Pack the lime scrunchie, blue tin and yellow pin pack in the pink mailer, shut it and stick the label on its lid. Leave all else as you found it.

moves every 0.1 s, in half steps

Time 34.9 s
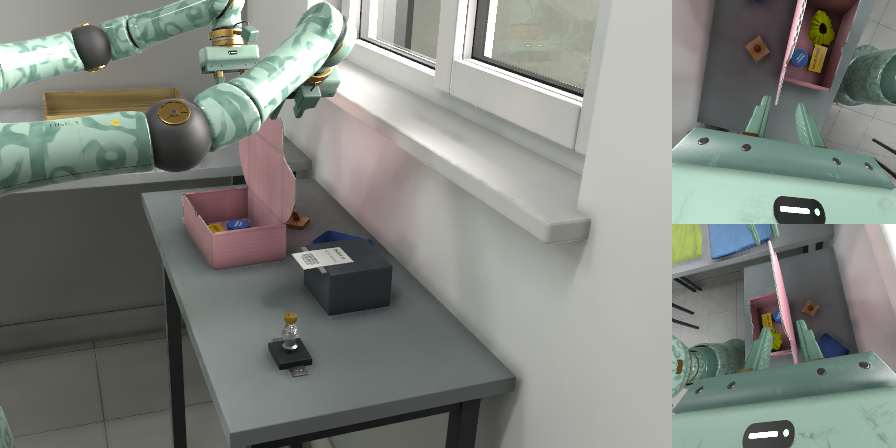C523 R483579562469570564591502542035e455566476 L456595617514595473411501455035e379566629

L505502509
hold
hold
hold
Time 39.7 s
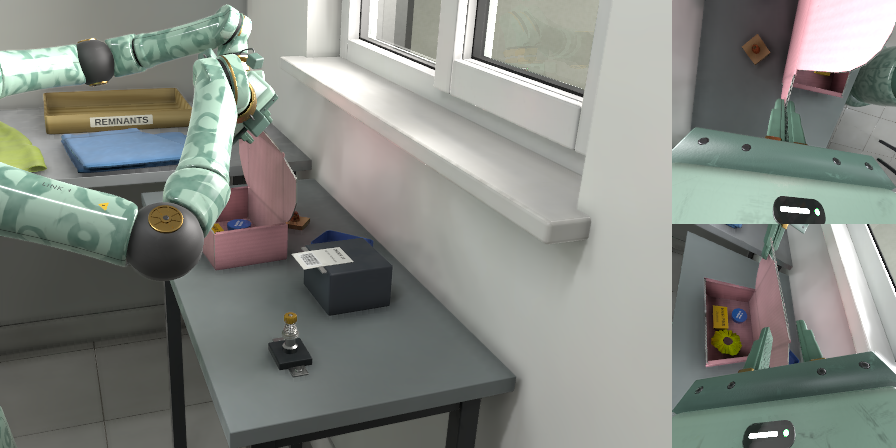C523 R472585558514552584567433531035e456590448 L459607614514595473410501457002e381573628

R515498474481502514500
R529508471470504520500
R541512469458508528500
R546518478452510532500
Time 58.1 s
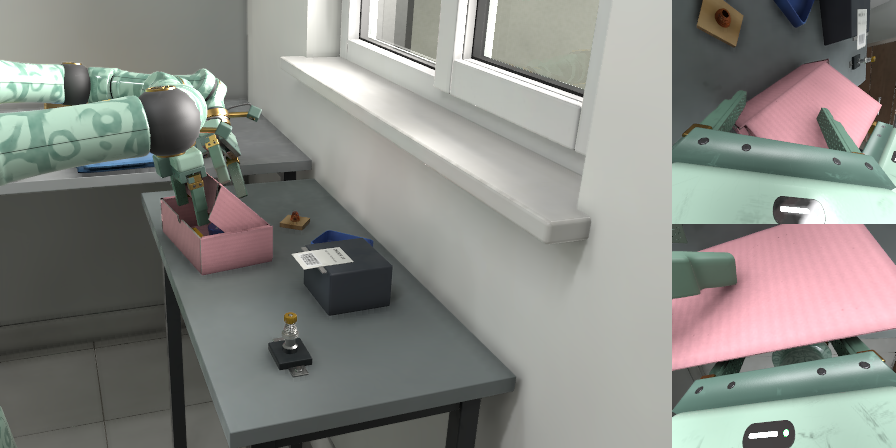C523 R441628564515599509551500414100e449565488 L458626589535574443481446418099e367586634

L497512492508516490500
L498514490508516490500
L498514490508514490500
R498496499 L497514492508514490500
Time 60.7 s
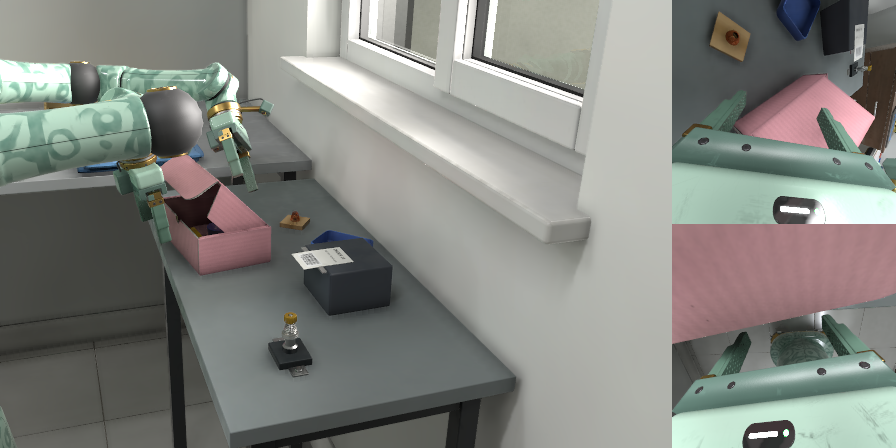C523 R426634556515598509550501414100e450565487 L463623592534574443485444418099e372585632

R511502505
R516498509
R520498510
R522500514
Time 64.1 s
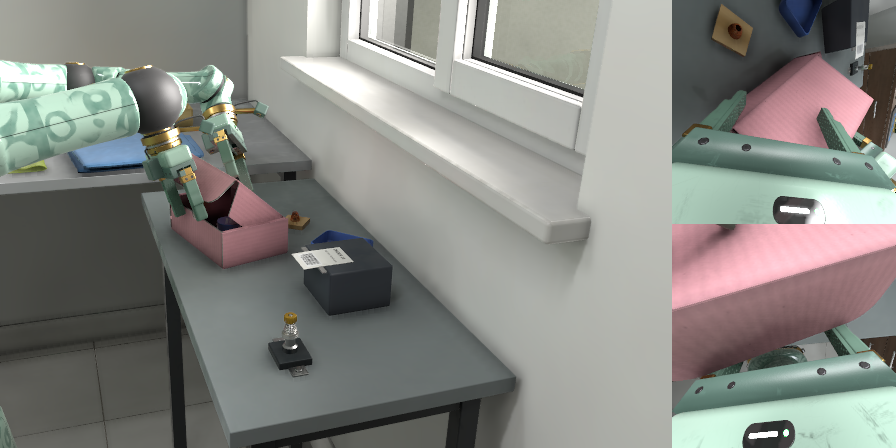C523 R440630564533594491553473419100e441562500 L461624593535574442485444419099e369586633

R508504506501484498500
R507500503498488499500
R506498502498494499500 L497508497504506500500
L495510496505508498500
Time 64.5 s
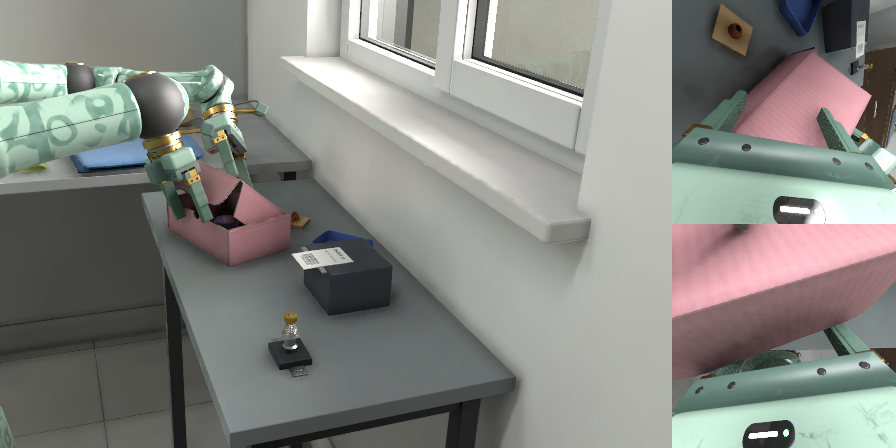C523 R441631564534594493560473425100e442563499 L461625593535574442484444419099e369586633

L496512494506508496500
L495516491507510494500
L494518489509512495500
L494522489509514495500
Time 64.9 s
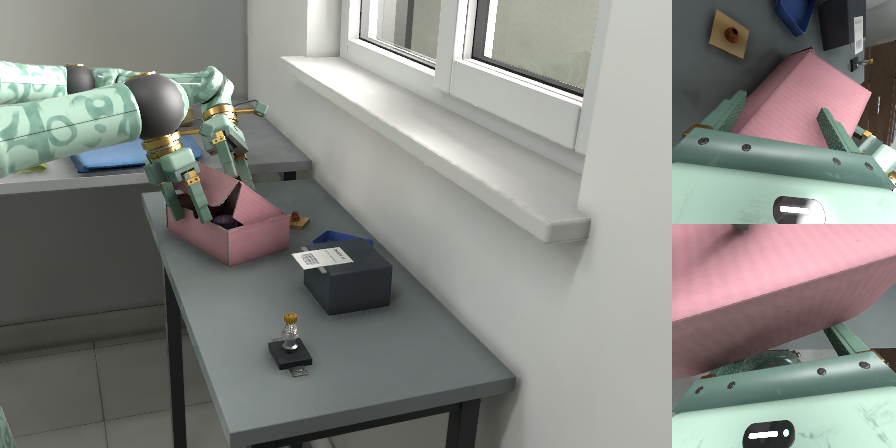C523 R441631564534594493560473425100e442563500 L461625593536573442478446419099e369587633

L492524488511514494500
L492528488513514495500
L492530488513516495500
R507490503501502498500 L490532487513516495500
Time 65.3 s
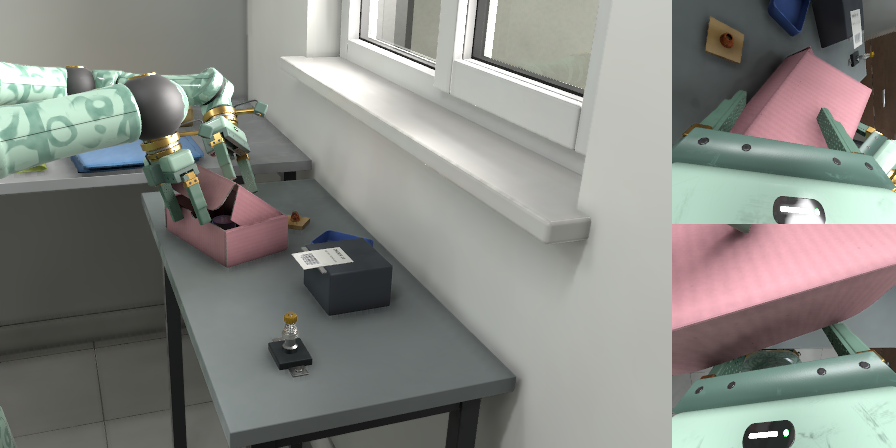C523 R440632564533594493561473425100e442563499 L462625592536572441471448420099e370588632

R509490504502506496500 L490534487513514495500
R507488503502512496500 L490536487515512495500
R507488503500514496500 L489536489
R507488503500510496500 L491530490513510499500
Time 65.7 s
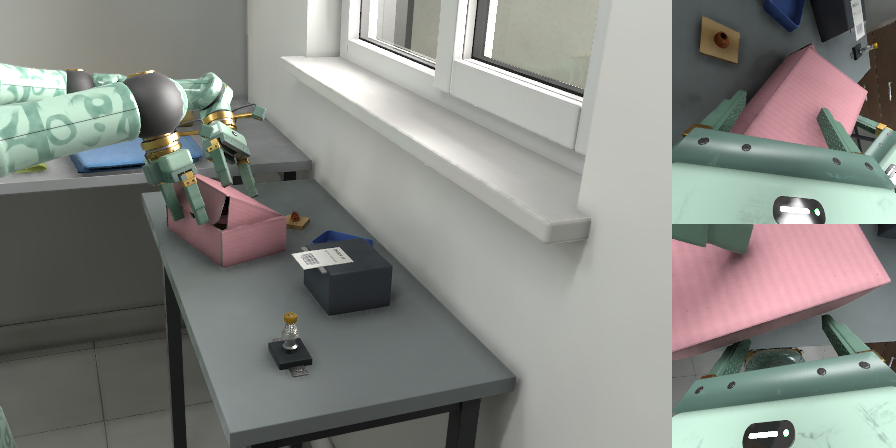C523 R440632564533594491556473422100e441563500 L461628591535572440466451420100e369590632

hold
hold
L496516498
hold
L496514498508500501500
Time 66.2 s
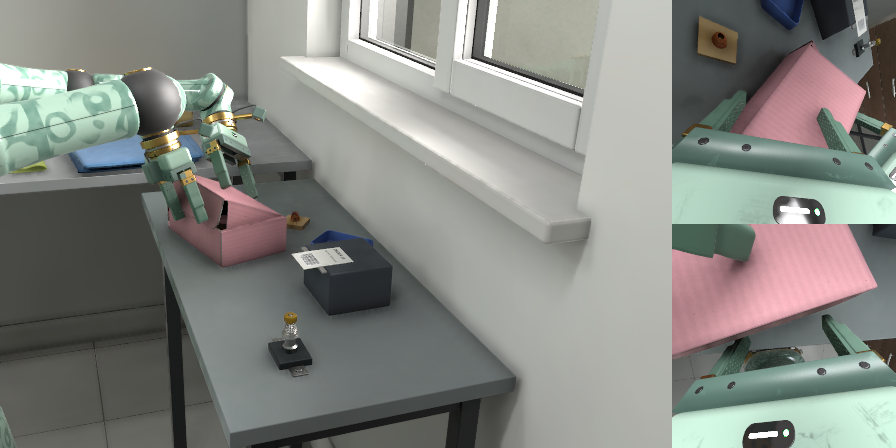C523 R440631564534593490555472421100e440562501 L461628591535573441464452420100e369590632

L496514498506498502500
R501494498 L496512500506494502500
R496496494 L494510500506492502500
R488496488 L494506500503490503500
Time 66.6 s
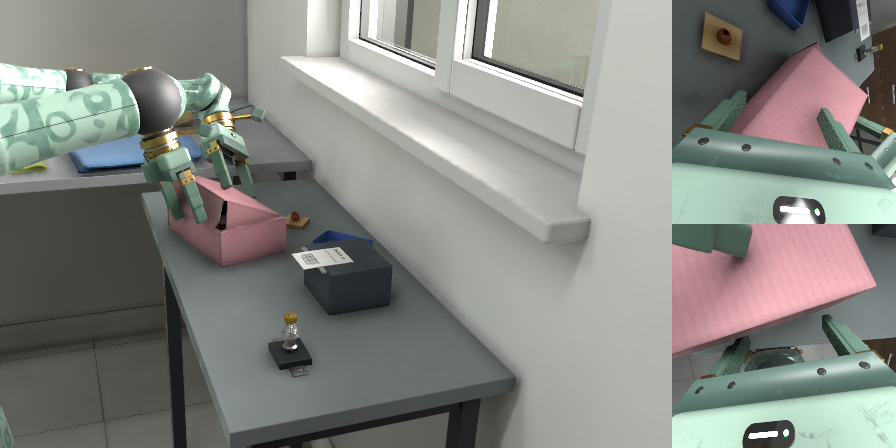C523 R440631563534593490554472421100e441562501 L461628591536573443468452418100e368589633

R482496486504502502500 L496504498503488503500
R480492492508500508500 L497500501501486503500e491488507
R481488499511498511500 L496496500498486504500
R482486501514496514500e521510474 L497494501498488504500
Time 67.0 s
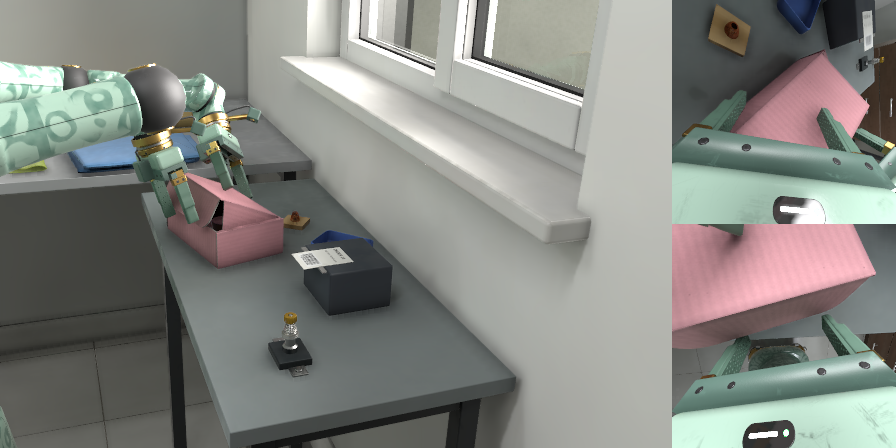C523 R436629561530595495556478420100e443560497 L460628591540574446479450416099e366588634

R483484504515496517500 L502492501498488506500
R485478509514496514500 L505490498495488507500
R485472515514496514500 L506488496494488508500
R484472517512498514500 L505490498494490508500
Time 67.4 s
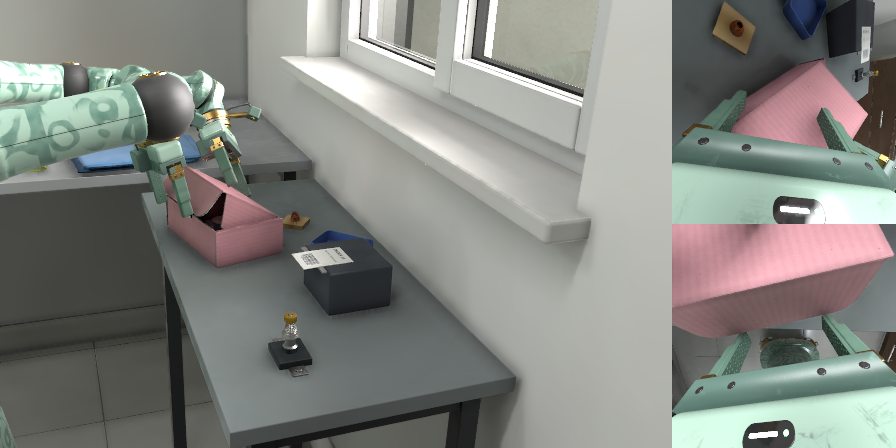C523 R433625563519598506560493420100e447561492 L461626591541575448490447416099e367586634

R487472516511498511500 L505492498495492507500
R492468518 L503496497497494503500
R495466517
R501470518502500501500
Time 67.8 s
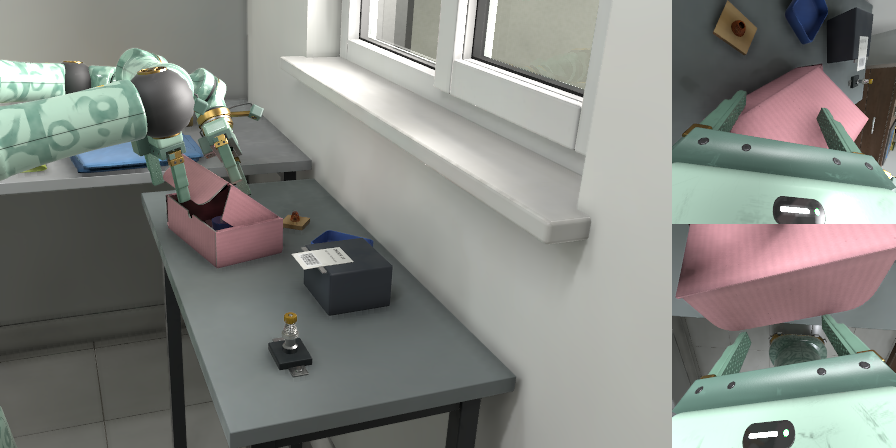C523 R431619567514598511561500421100e446559493 L462626591541575448495445417099e367586634

R508478516
R508488512 L501498498
R505492509
hold
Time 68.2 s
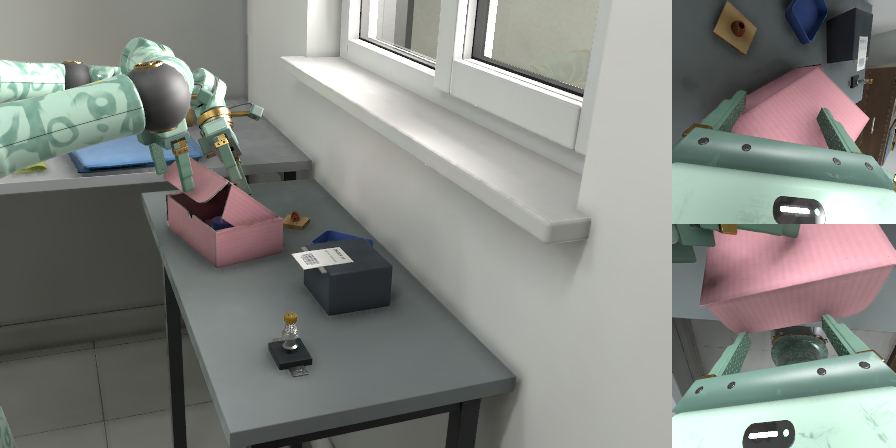C523 R432615570514598511561501421100e445558494 L462626591542574448495445417099e368586634

hold
hold
R500500500
R501500503 L499498497499502502500
R504500506501502498500 L499498497499504502500
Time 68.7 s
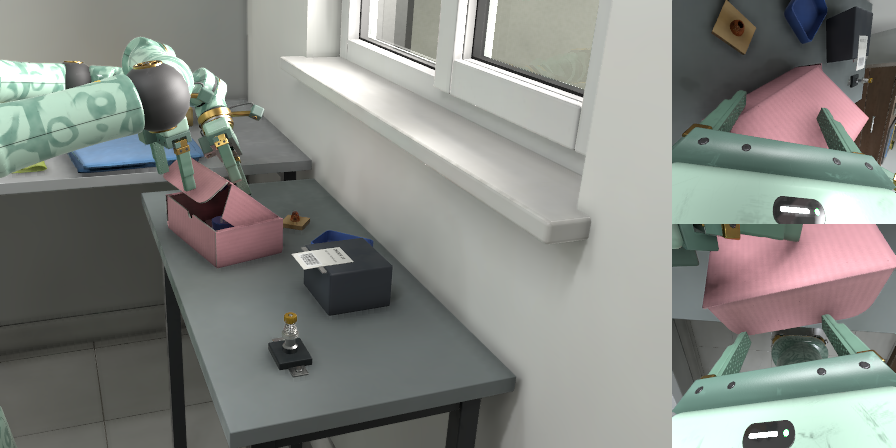C523 R433615571514598511561501421100e445558494 L462625590541574447495444417099e368586634

R508500508502504496500 L499500497500504500500
R507500509502506496500 L499500497501504498500
R507502509503504497500
R508508508 L498500499500502500500
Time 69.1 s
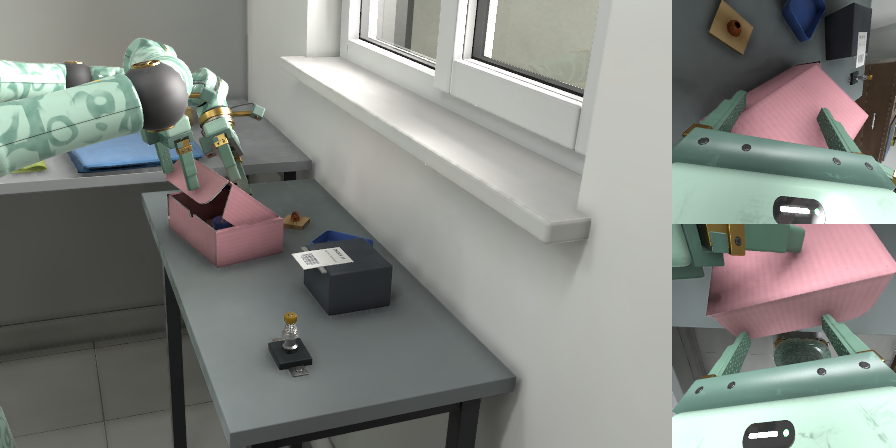C523 R434615573517598513558500419100e444558496 L462625590540574446492444417099e368586633

R508514506501502498500 L499502497
R508516506 L499502497503502499500
R510516506
R508514506 L497502497501504498500
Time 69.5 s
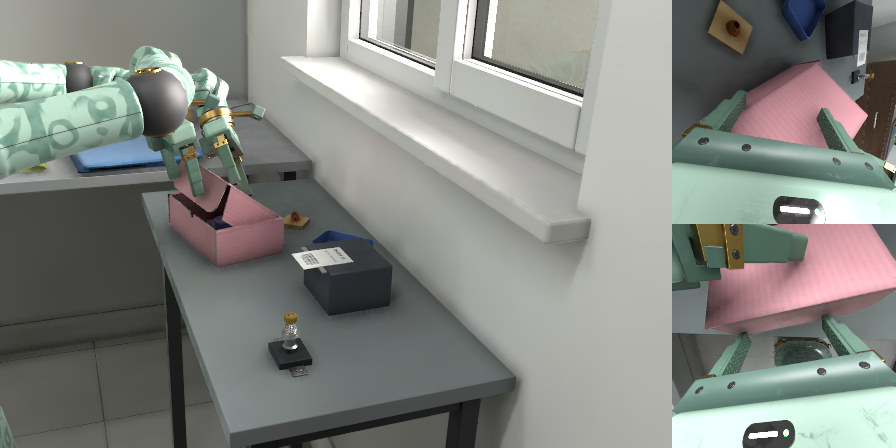C523 R437619574517598512557500418100e444561497 L462626590540575446491445417100e369586633

R507512505
R503508503
R502504501 L499502497502500501500
hold
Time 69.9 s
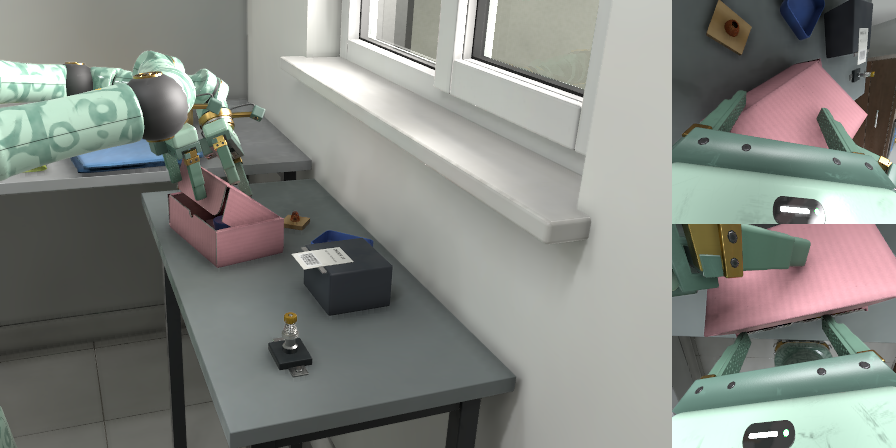C523 R437621575518598512557500418100e443562497 L462626590539575446490446417100e369586633

hold
hold
R498502499 L497500497501504498500
R497504501500502500500 L497502497501506498500
R497506501 L497504497501506498500
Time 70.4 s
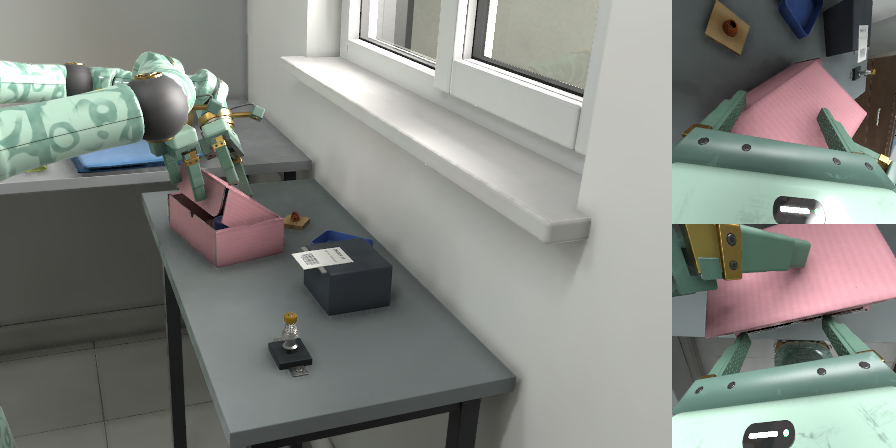C523 R437621575518598512557500418100e443563497 L461626589539574446487446417099e369586633

R498508499 L498504495503504499500
R499510497 L498504495503504497500
R499510497 L498504495504506495500
R496512498 L498506495504506495500
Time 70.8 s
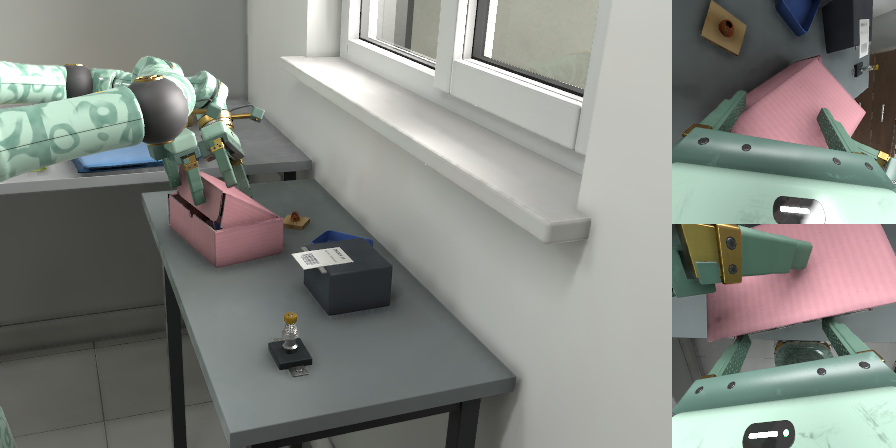C523 R437623575517598512557500418100e443564497 L461627589539575446483448416100e368587633

R496512498 L498506495503506497500
R496512498 L498506495503508497500
R497510497 L498506495504508495500
R497510497 L500504496502506494500
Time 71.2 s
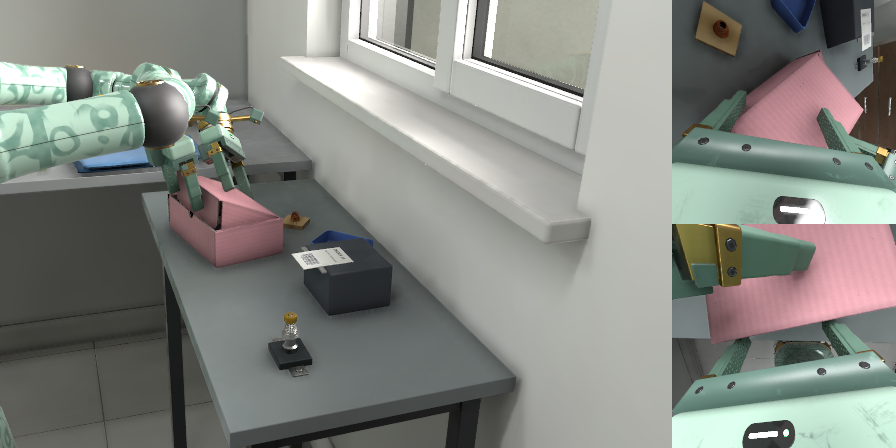C523 R436626574517598512557500418100e444565497 L461628588538575446477451416099e369588633

R497508497 L499504497502504496500
R496506498 L499504497503504497500
R498504499
hold
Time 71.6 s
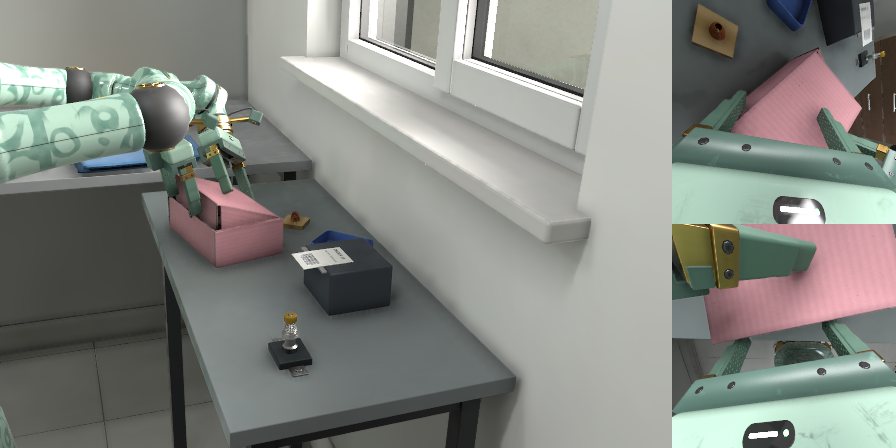C523 R435627574518598512557500418100e444566497 L461629587538575445474452416099e369589633

hold
hold
R496498498 L500502500
R492498494 L501502498501502498500
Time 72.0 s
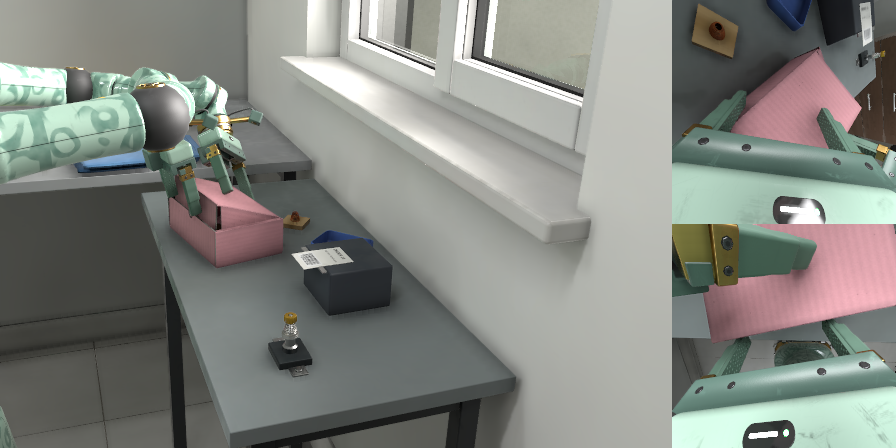C523 R435627574517598512557500418100e444566497 L461629587538574445474452416099e369589633

R486500486 L501502498503504499500
R484504480 L500502496503504497500
R491512481500502500500 L500502496503504497500
R499520482
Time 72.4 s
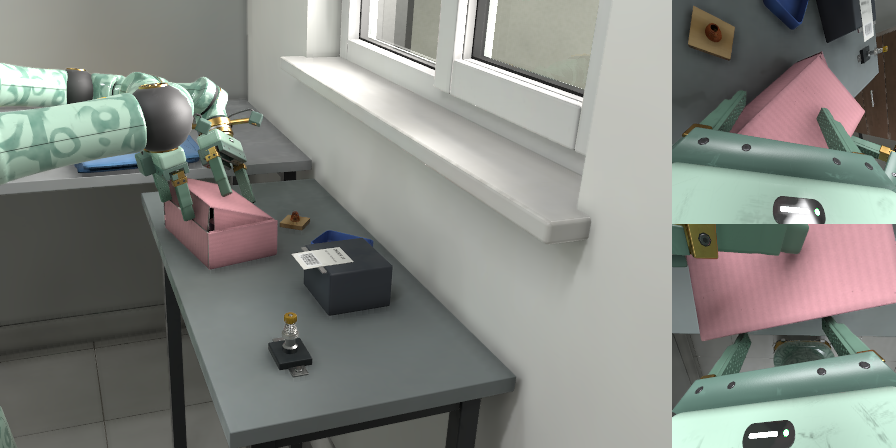C523 R433629570518598512556500417100e445566495 L461630587538575445470454416099e369589632

R506522490 L500502500501502498500
R510520496 L500502500501502498500
R513522499 L500504500501502498500
R515522500 L503506499503504497500
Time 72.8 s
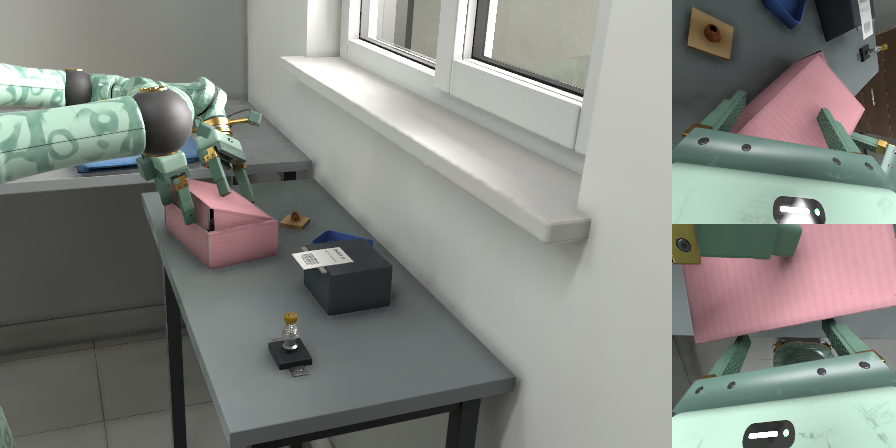C523 R434630570518597513556500417100e446567494 L460630587538574445468455417099e369589632

R513522501 L503510497504508495500
L504514495505510493500
L504516495508512492500
L506516496508514490500
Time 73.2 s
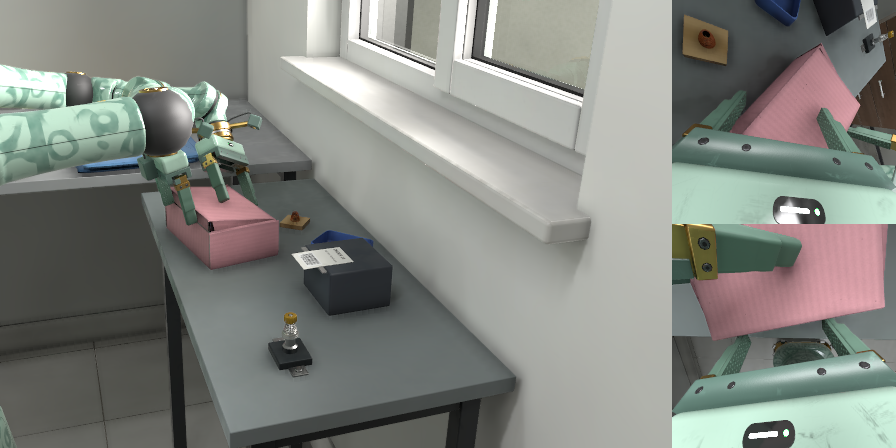C523 R434630569518598513556501417100e446567494 L461632586538575445460460418099e369591632

L506516496508514490500
L506516496506512492500
R509522499 L503518497504508495500
L503516497505504498500
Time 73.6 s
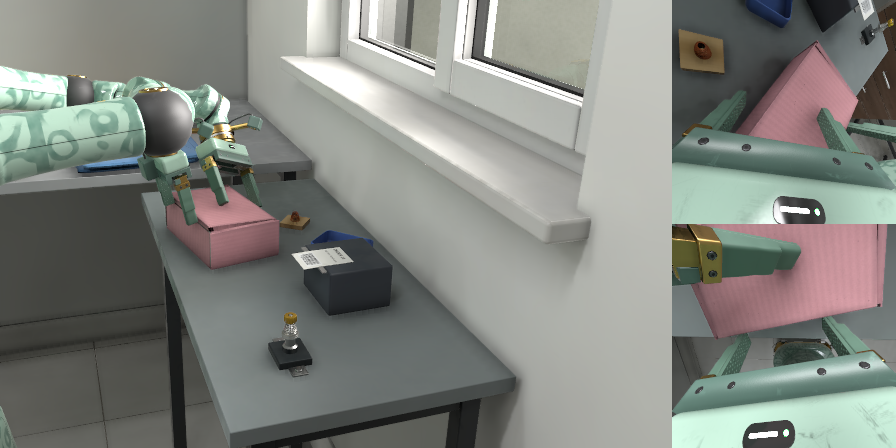C523 R434630570518597513556501417100e446567494 L462633585538573444452464420100e370593631

hold
hold
R505514498
R500506496497502501500
R496500494
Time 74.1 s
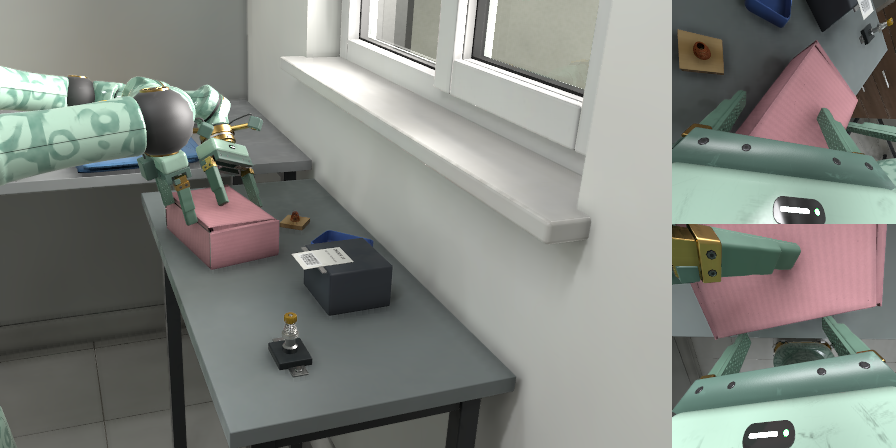C523 R434630569518598513556501417100e446567494 L462633585538573443452463420100e370593631

R492498492
R490500492
R490502494
R493504495 L503516499507500499500
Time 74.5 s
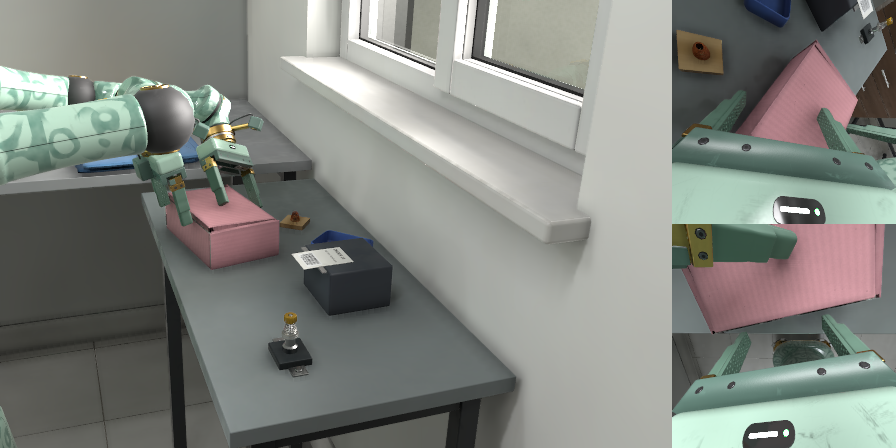C523 R432630568518598512555500416100e446566493 L462633585537573443451463421100e370593631

R498506499
R500504500
hold
hold
L500516500
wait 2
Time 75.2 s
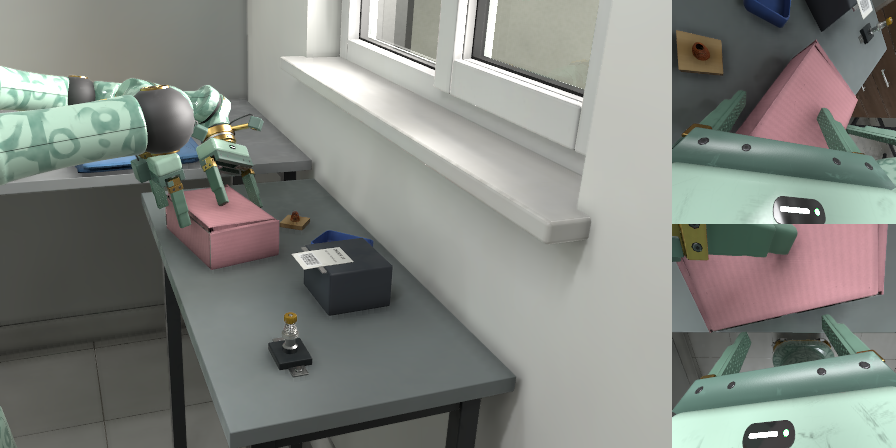C523 R431631567518598512555500416100e446566493 L462633585537573443451463421100e370593631

R503502499
hold
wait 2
L500512500
R500502500 L500508500
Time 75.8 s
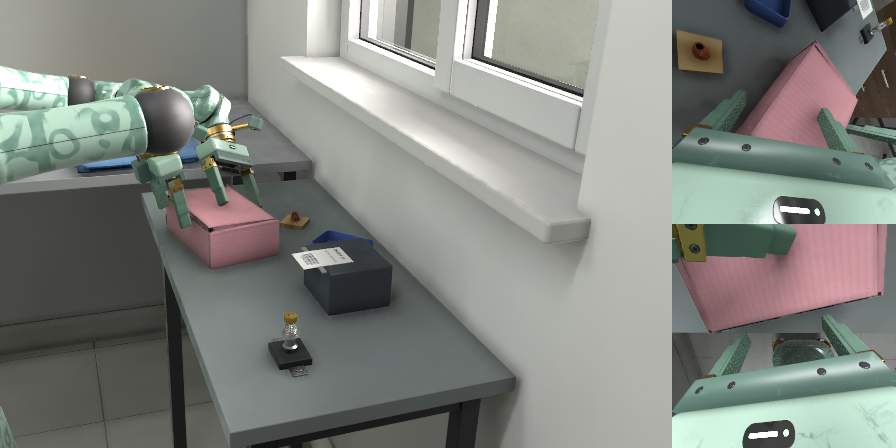C523 R432631567518598512555500416100e447566493 L462633585538573443451463421100e370593631

R502504501 L500502500
R501504503 L500496500
R501506503 L498494499504502495500
R501508503 L493496501502504494500
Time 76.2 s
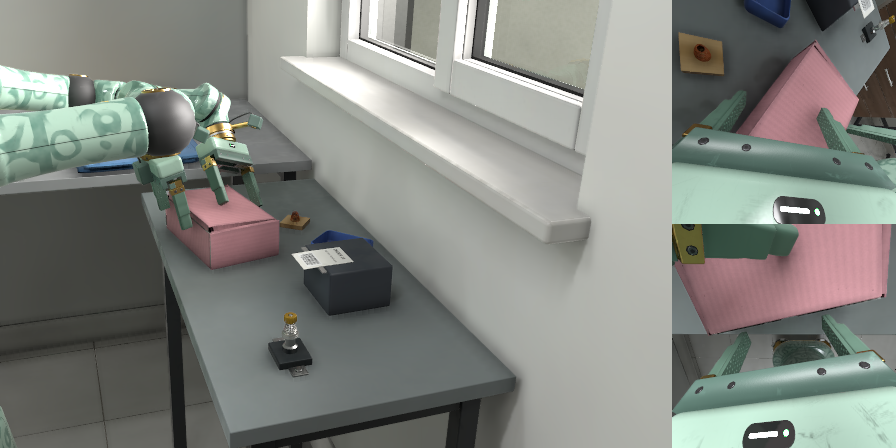C523 R432632568518598512555500416100e446567494 L462632585538574444451465420099e370592631

R502510501 L488498504499504493500
R502510501 L486500503498506490500
R503506503 L484502502498506490500
R505502504 L481504503497508492500
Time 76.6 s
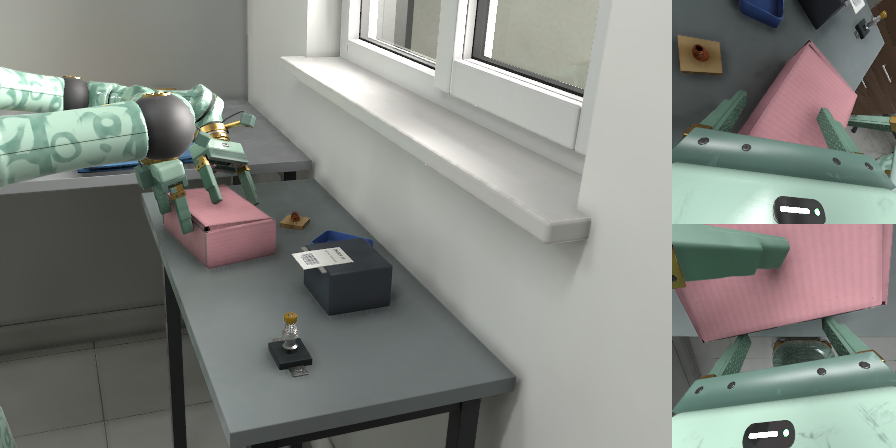C523 R432634568518598512555500416100e446568494 L460632586540571442446467422099e366594633

R507500503 L481506503499508493500
R505500504 L486508503499506493500
R506500502 L486506498498504495500
L487504495
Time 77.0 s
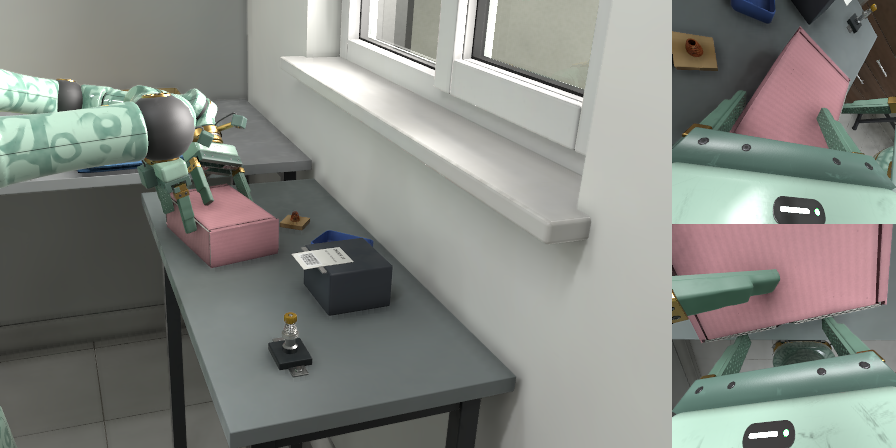C523 R434634569518598512555500417100e446569494 L456633586541567438441468426100e362595633

R502500501 L492502494
L492502492
hold
hold
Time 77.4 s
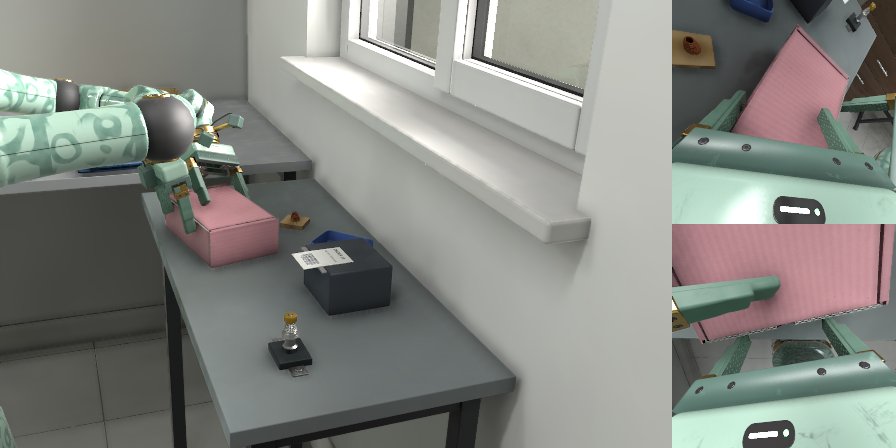C523 R433634569517598511556500417100e446569494 L455633586542567439440469426101e361595634

L496502494500502500500
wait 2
R503500499 L497504497
R499498497 L501504498
R492494494 L501506498
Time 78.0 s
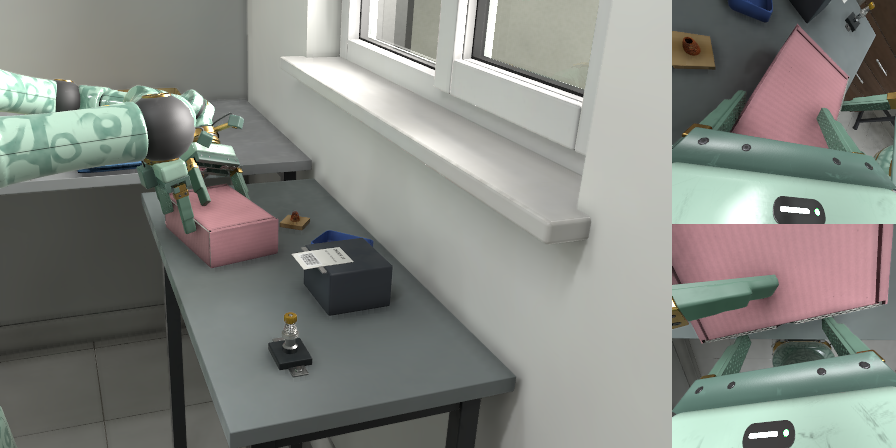C523 R433634569517598512555500417100e446569494 L455633586541567438440469426100e361596634

R487492490 L501508498
R485488489 L500508500
R485484489e502494494 L500508500
R490488494
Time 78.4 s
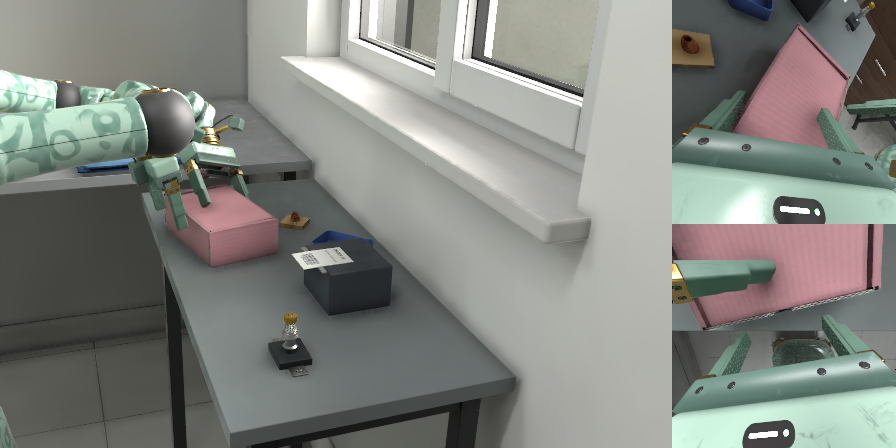C523 R430631567518598512555500417100e446567493 L455634586541566438440468427100e361596633

hold
hold
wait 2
R498498499
hold
